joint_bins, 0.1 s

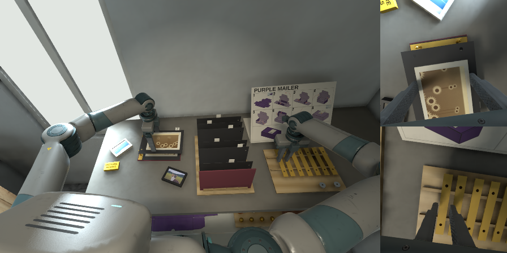R joints 86 78 -103 94 88 -73 23, 509 -596 51, 0 0 -100, -11 -99 0, 26. L joints 86 9 -97 65 89 -81 -43, 711 10 80, 0 0 -100, 99 -17 0, 114. Torso joints 732. Base. Camera 19 -142 907, 67 -3 -74, -12 -99 -6

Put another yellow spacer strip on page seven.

127 127 128 127 128 130 128 51 127 128 128 127 128 128 127 201 128 128 128 128
